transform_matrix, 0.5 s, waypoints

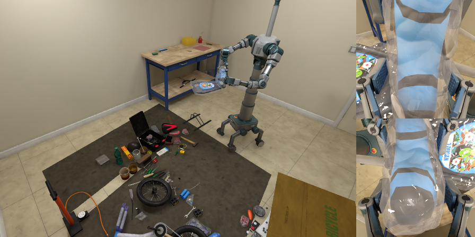R 488 58 1144, 1 -2 -100, 100 -9 1, 76. L 491 95 1085, -10 -94 -32, -100 9 2, 81. Base. Camera 1461 1839 1966, -22 -78 -59, -97 26 2
right matrix: 0.091 0.996 0.012 0.488 0.996 -0.090 -0.019 0.058 -0.018 0.013 -1.000 1.144; gripper: 0.076
left matrix: -0.009 -0.995 -0.096 0.491 -0.316 0.094 -0.944 0.095 0.949 0.022 -0.316 1.085; gripper: 0.081
base: 0.000 0.000 0.000

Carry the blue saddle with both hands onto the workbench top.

right matrix: 0.091 0.996 0.007 0.490 0.996 -0.091 -0.017 0.060 -0.016 0.009 -1.000 1.147; gripper: 0.067
left matrix: -0.024 -0.996 -0.082 0.496 -0.307 0.085 -0.948 0.097 0.952 0.003 -0.308 1.081; gripper: 0.071
base: -0.046 -0.043 -0.010
